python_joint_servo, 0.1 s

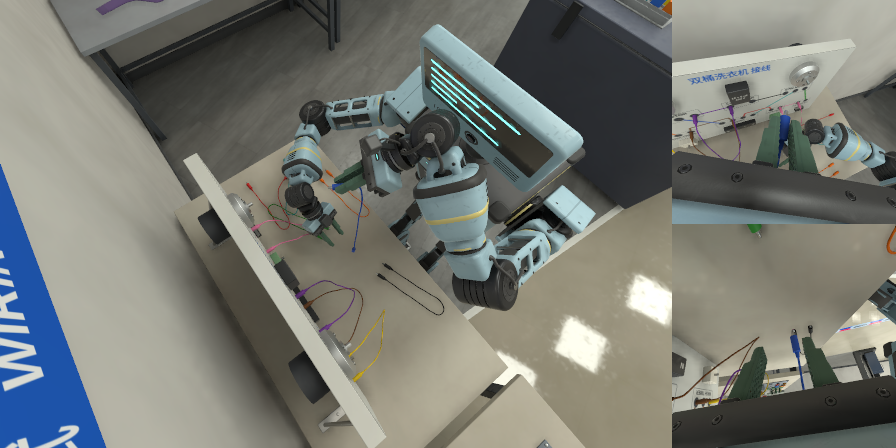R joints 83 48 -68 103 107 -71 120, 448 -130 127, -18 64 -75, -96 -27 0, 44. L joints 136 2 -53 87 71 -101 52, 460 -83 580, 64 -37 -67, -50 -86 0, 12. Torso joints 444. Base. Camera 650 163 1133, -22 -31 -93, -80 60 -1
right.servo_j([1.453, 0.846, -1.189, 1.805, 1.867, -1.231, 2.092])
right.gripper.move(0.044)
left.servo_j([2.378, 0.031, -0.932, 1.513, 1.242, -1.767, 0.906])
left.gripper.move(0.012)
torso.move(0.444)
base.move(0.000, 0.000, 0.000)

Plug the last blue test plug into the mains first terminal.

right.servo_j([1.439, 0.827, -1.212, 1.834, 1.815, -1.201, 2.136])
left.servo_j([2.378, 0.032, -0.932, 1.514, 1.243, -1.768, 0.906])
left.gripper.move(0.000)
